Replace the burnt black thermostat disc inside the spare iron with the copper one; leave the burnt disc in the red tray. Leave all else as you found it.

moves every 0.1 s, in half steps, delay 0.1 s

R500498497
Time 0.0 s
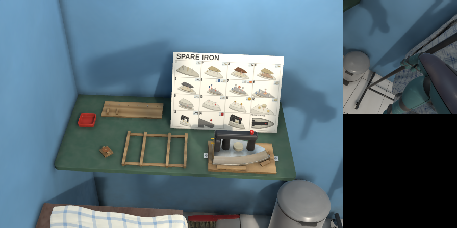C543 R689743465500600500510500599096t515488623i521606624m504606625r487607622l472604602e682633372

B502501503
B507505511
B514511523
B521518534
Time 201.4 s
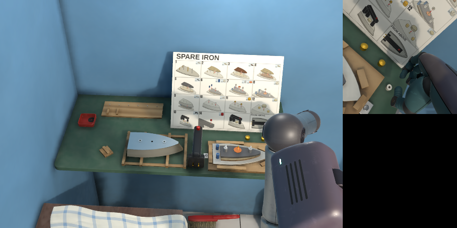C543 R602787519500600504488496599009t517530606i518564607m507543574r490540566l479539559e569687428

hold
hold
hold
R500514500501502501500
R500530500
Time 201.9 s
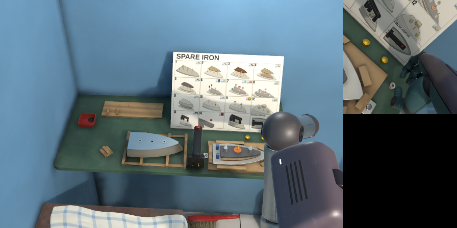C543 R602790519500600504488496599009t517529606i518564607m507544574r490540566l479539560e569688431

R500542500
R500542500
R499530499
hold
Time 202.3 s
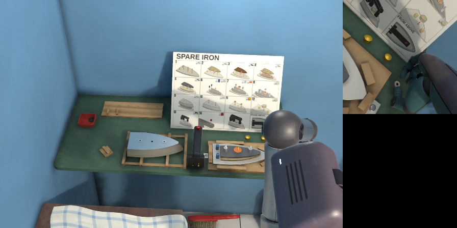C543 R602795519499600505489495599009t517529606i518564607m507544574r490540566l479539560e570689434

hold
Rt500505500i500495500
hold
hold
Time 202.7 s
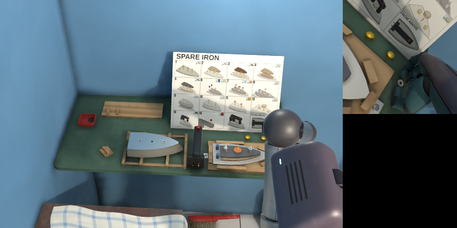C543 R601797519499600505489495599008t517530606i518564608m507544574r490540566l479539560e570690435

Ri500495500
Rt500499500i500499500
Rt500499499i500498499m500500499r500500499l500500499
Rt501502498i501497498m500500497r500500497l500500497
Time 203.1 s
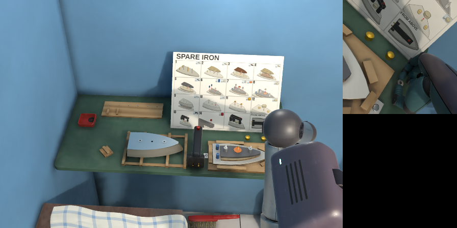C543 R601797519499600505489495599004t517533606i518559608m507544574r490540566l479539560e570690435

Rl501500497
Rt501505498i501496498m500500497r500500497
Rt500504499m500500497r500500497l501501497
Ri500496499m500500497
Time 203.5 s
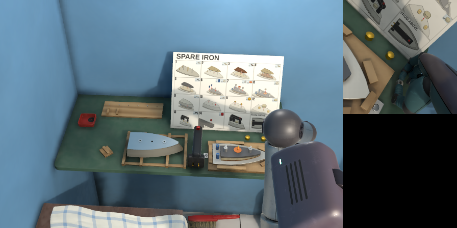C543 R601797519499600505489495599002t518534605i519558607m507544571r490540563l479539557e570690435

Rm500500497r500500497
Rm500500497r500500497l500500498
Rt500505498i501495498m500500497l500500498
hold
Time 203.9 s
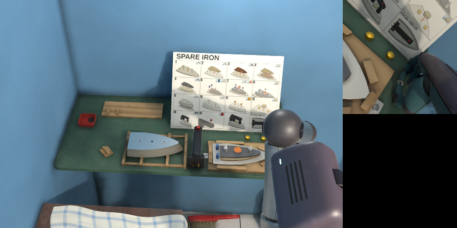C543 R601797519499600505489495599002t518534606i518558608m507544567r491540559l479540554e570690435

R501486499m500500497r499501498l500501498
R501460499
R497430497500498500500
R487404494500494500500m500501499r500502499l500501499
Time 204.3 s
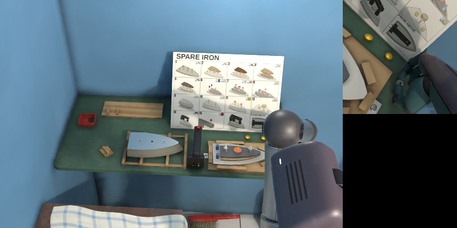C543 R601793519499600505489495599002t517534606i518558608m507544564r490541557l479541551e570688432

R464400486500482500500
R426412477500464500500
R392438468500448500500
R365466459500434500500
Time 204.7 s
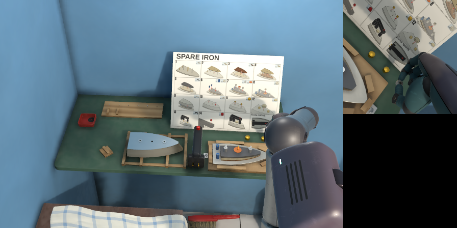C543 R594779517499600505477495597002t517534606i518558608m507545563r490542556l478542551e569685423

R350488455500428500500
R349502453500426500500
R367512459499434501500
R401524470499450501500
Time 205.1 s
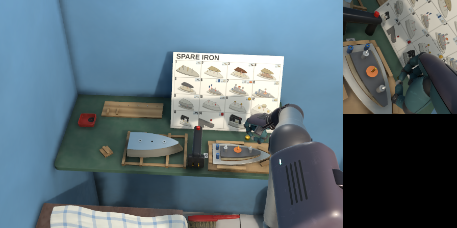C543 R571777510498600504441495581002t517534606i518558608m507545563r490542556l478542551e570683415

R438524482499470501500
R470518489
R490508493500494500500
hold
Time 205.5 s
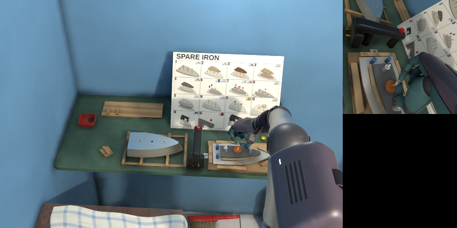C543 R560780507497600503428495569002t517534606i518558608m507545563r490542556l478542551e569683416

hold
R500500500
hold
R501500499
R501502499
R501506499
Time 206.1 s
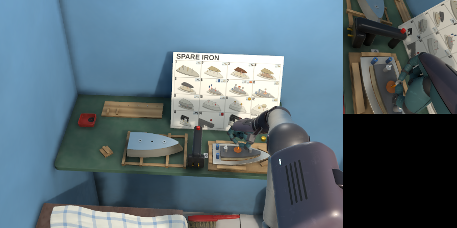C543 R560781507497600503428495569002t517534606i518558608m507545563r490542556l478542551e569684416

R501510499
R501514499
R501514499
R501514499t501504499i501495497r500501500
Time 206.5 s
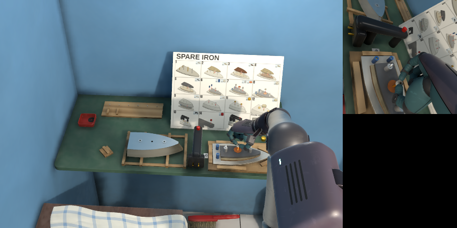C543 R560782507497600503428495569002t517534606i518558608m507545563r490542556l478542551e568684417

R500514500
R500514500
R501514499
R500514497
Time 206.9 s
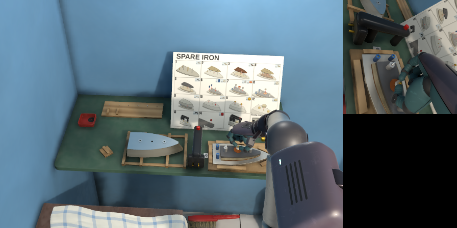C543 R560785507497600503428495569003t518533607i519557607m507545563r490543556l478542551e568684419

R500514497
hold
R501506499
hold
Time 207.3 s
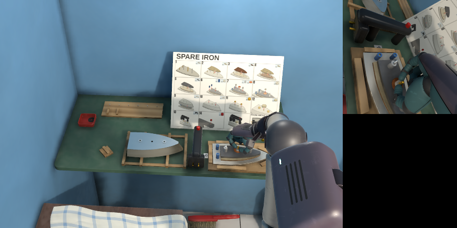C543 R560787507497600504428495569003t518533607i519557607m507545563r490543556l478542551e568684420

R501500499
hold
hold
hold
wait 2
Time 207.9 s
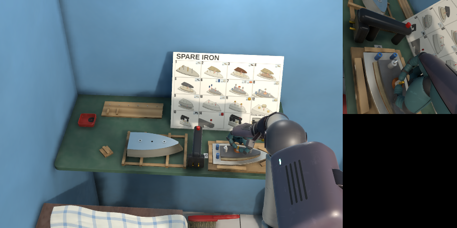C543 R560787507497600503428495569003t518533607i519557607m507545563r490543556l478542551e568684420

Ri500497499
Rt500502499i500499499
Rt500499500i500501500
Rt500496501i500503500
Rt500494501i500505500
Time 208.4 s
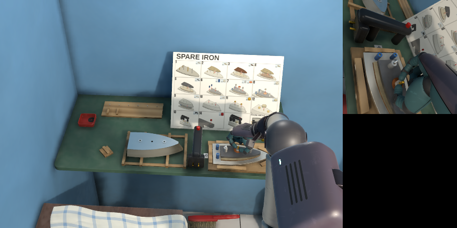C543 R560787507497600503428495569003t518533607i518558607m507545563r490543556l478542551e568684420

Rt500496500
Rt500499499i499504500m500499504r500500503l500499501
Rm500498507r500500504l501498505
R500494500m500498508r500499504l500499504
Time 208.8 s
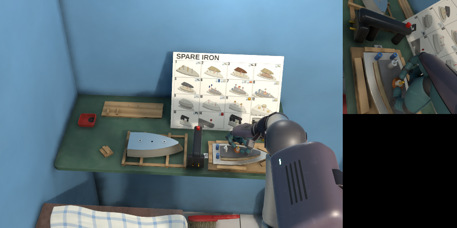C543 R560787507497600503428495569010t518528607i518563607m507544564r490543557l478542551e568684420

R500474500m499500506r500496505l500499503
R501446499m499501504r500497504l501498503
R501426499r500499504l501498503
R501420499t499501500m500500502r500500502
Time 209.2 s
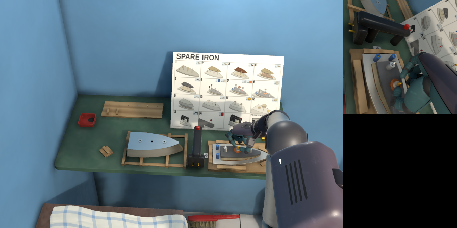C543 R560784507497600503428495569010t518529607i518564607m506543572r490540563l478539556e568684418

R501440499r500500502l500500502
Rm500500501
hold
Rl500501501
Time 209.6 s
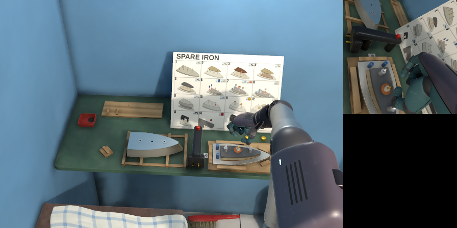C543 R560773507497600503428495569009t517530607i518564607m506543574r490540566l479538559e570683412

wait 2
Rt500499501i500501502
Rt501494507i499508510m500501509
Rt501480516i500522517m499508530
Rt499468516i502534514m498535547
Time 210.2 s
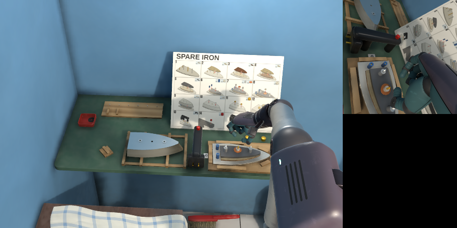C543 R560773507497600503428495569015t518526611i517569614m506543579r490540566l479539560e570683412

Rt500468510i504532506m500555540
Rt498476502i505516501m501553522
Rt498488498i505507499m502533504
Rm501514500
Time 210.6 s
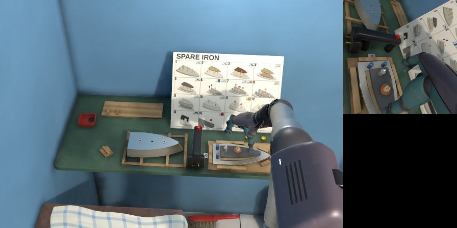C543 R560773507497600503428495569095t517491624i521604625m505598626r490540566l479539560e570683412

hold
Rm500502500
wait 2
R499482499
R489466501500502503500
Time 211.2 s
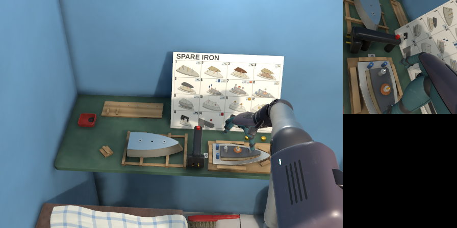C543 R560773507497600503428495569096t515488623i524606624m506606626r490540566l479539560e570683411

R453460504499514501500
R415466508499526501500
R375478511497538500500
R351486514497546500500
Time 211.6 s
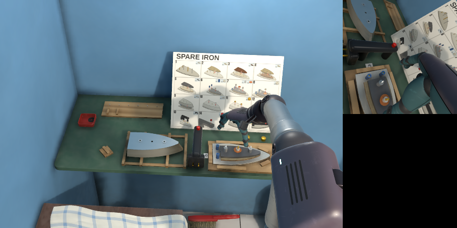C543 R552767508497600503434496575096t515488623i524606624m506606626r490540566l479539560e570682408

R339492515497548500500
R337494515500550500500
R335496516500550500500
R332496516499552501500
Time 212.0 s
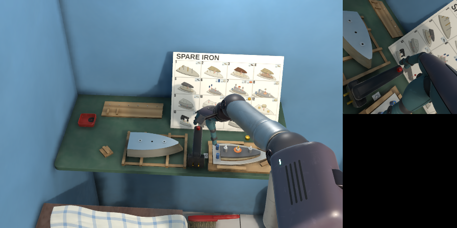C543 R527767510499600501456499590096t515488623i524606624m506606626r490540566l479539560e567682407

R331498518499552501500
R330498517500554500500e357542519
R334508515500552500500
R344524513500550500500
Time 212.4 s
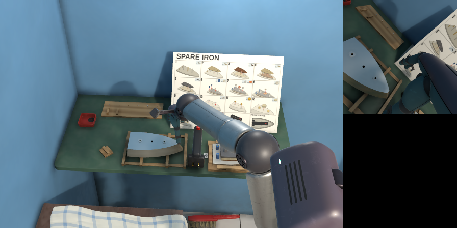C543 R499767513499600500483500599096t515488623i524606624m506606626r490540566l479539560e551686412

R376544510500540500500
R420560506500526500500
R459554504500514500500
R487534502
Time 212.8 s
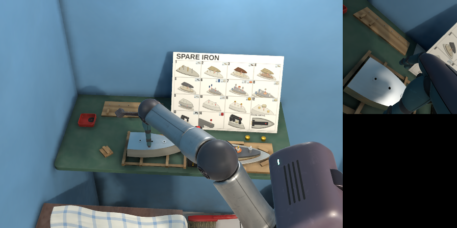C543 R480774515500600500504500600096t515488623i524606624m506606626r490540566l479539560e529696415

hold
hold
hold
hold
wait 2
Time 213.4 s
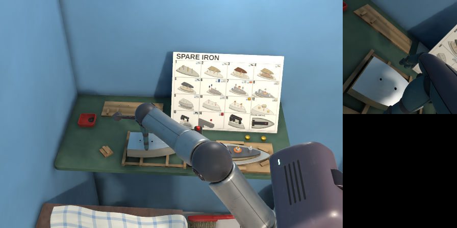C543 R478777515500600500506500600096t515488623i524606624m506606626r490540566l479539560e525699415

R506498500
hold
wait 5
R503502500
R504520501
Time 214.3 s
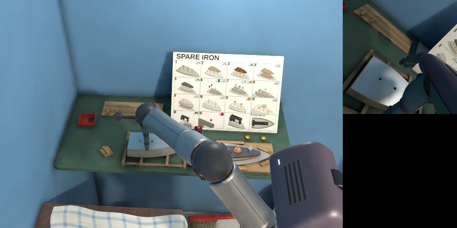C543 R479777515500600500506500600096t515488623i524606624m506606626r490540566l479539560e526699415

R504540501
R503554503
R503554503
R503538500
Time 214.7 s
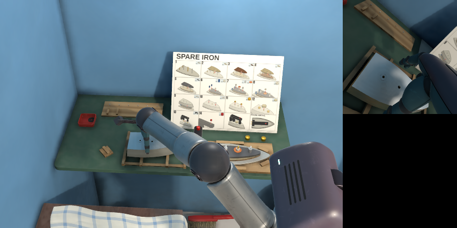C543 R479783515500600500506500600096t515488623i524606624m506606626r490540566l479539560e524700416

hold
hold
R503500500t500510502i500495501m500495500
hold
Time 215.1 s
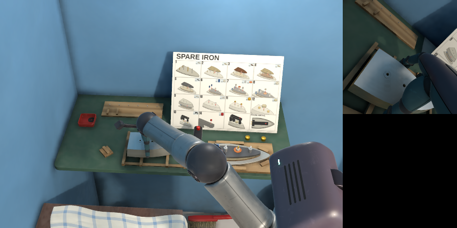C543 R479787515500600500506500600096t515488623i524606624m506606626r490540566l479539560e522701416

Rt500509501i500494501
Rt500505500i500495500m500496500
Rt500499500i500499500m500496500
Rm500496500
Ri500501500m500496499
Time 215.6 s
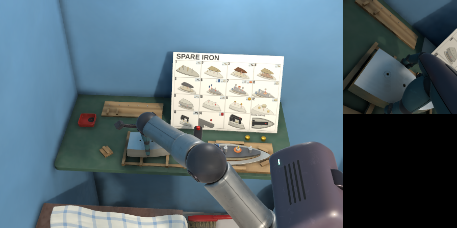C543 R479787515500600500506500600088t515496624i524600625m506599626r490540566l479539560e522701417

Rm500496500
Rt500501500i500499500m501500500
Rt500514502i500493502m500495501r500501499l500500499
Rt500526502i499487502m500489500r500500497l500500497
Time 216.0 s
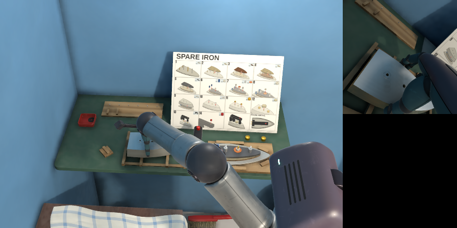C543 R479787515500600500506500600089t515495624i524600625m506597625r490540566l479539560e522701417

Rt501535500i499483502m499483499l501500497
Ri499483502r500500497
Rr500500497l501501498
Rr500500497l501500498
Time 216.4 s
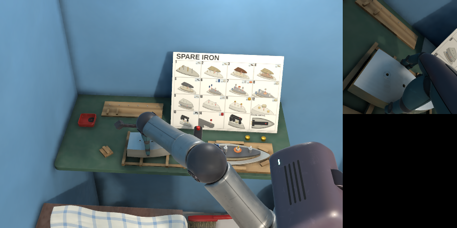C543 R479786515500600500506500600083t515498625i523597626m506595626r490540562l479539557e522701417

Rr500500497l500500498
Rt502533499r500500497l500500498
hold
Rr500501498l500501498
R503484500
R503454500
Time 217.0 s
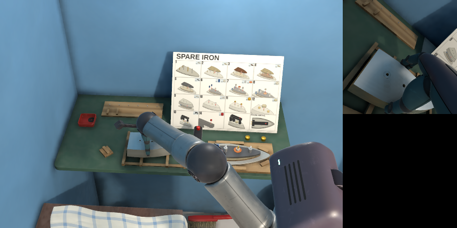C543 R479786515500600500506500600083t515498625i523598626m506595626r491540558l479540553e522701417

R507418501r499501499l500501499
R517386499
R545382495
R587402489r500501499l500501499
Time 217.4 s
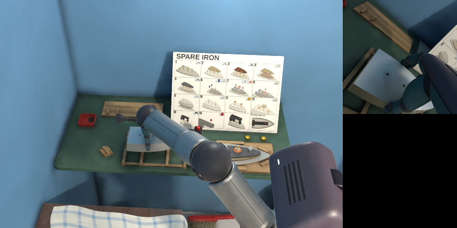C543 R480777515500600500506500600083t515498625i523598626m506595626r490541557l478541552e526698415

R627432484
R656464481
R673484480
R680496479500498500500
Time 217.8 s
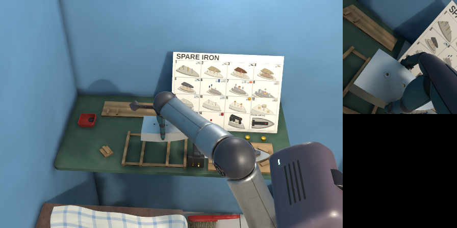C543 R496763513500600500506500600083t515498625i523598626m506595626r490542556l478542551e540690410

R681500477
R681500477
R681502477
R680504479
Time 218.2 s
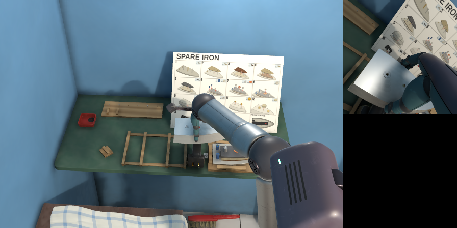C543 R529763510499600500505500600083t515498625i523598626m506595626r490542556l478542551e564682403

R660514480500498500500
R629526484
R586546488
R546564493
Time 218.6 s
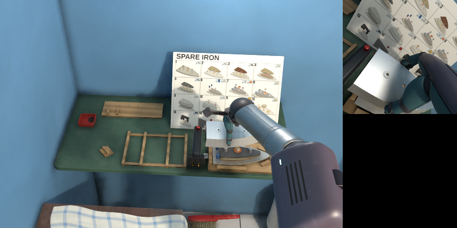C543 R552765507499600500504500600083t515498625i523598626m506595626r490542556l478542551e574682399

R520574496
R507574498
R503560500
hold
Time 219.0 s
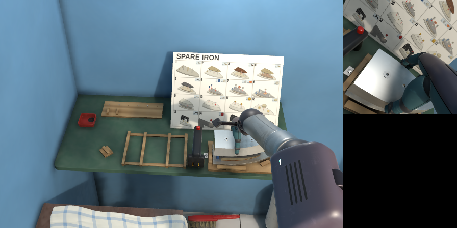C543 R558776506499600500504500600083t515498625i523598626m506595626r490542556l478542551e570682401

hold
hold
R501500499
hold
hold
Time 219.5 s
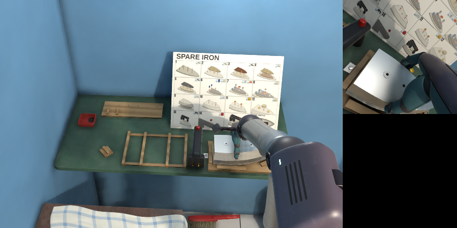C543 R558781506499600500504500600083t515498625i523598626m506595626r490542556l478542551e567682404

Rt500532499r500501500
R501500499500500497500
R501504499
R501508499
R503512500
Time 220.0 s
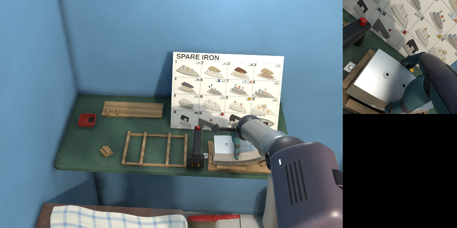C543 R558781506500600500504500600083t515498625i523598626m506595626r490543556l478542551e566682404

R503512500
R501512499
R501512499
R501512499
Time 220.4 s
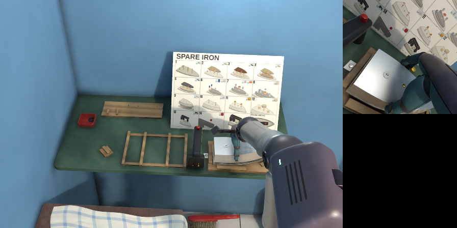C543 R558783506501600500504500600083t515498625i523598626m506595626r490543556l478542551e565682405

R503510500
hold
hold
R500502500
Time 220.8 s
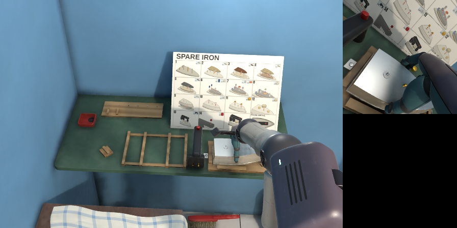C543 R558785506501600500504500600083t515498625i523598626m506595626r490543556l478542551e564683406

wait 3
R501498499
R501494499t502533500m500484499
hold
R501494496
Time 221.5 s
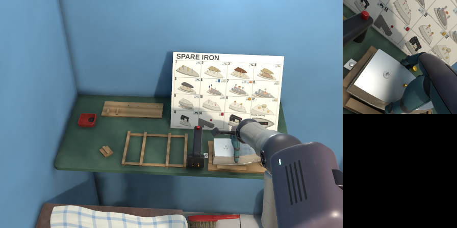C543 R558785506501600500504500600083t514498625i523598626m506595626r490543556l478542551e564683406

hold
R501498496
R501502496
R501506496t501524500i499487501m500487499
